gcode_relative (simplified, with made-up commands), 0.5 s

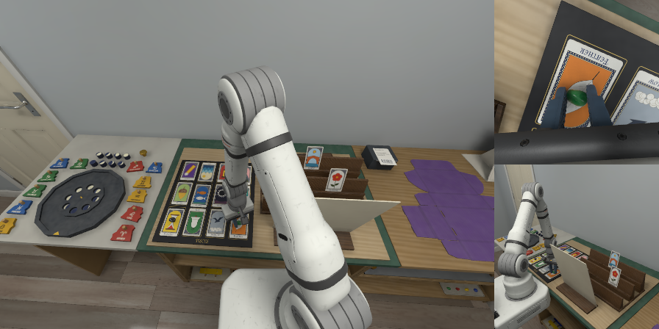R 377 179 35, -9 -4 -99, -41 91 0, 24. Base. Head 0 48. Camera 3 150 803, 67 0 -74, 0 -100 0

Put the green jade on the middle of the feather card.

G91 G1 X0.0 Y0.0 Z0.0 A0.0 B0.0 C0.0 S40.0
